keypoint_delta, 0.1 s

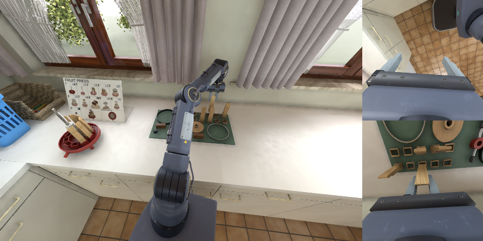R 216 497 679, 0 100 0, -100 0 9, 27. L -505 278 -106, 1 100 0, 86 -1 -51, 110. Base. Head -74 46. Camera 663, 0 72 69, 100 0 0

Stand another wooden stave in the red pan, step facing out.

R497437480472500502526500497 L500500500 E500500
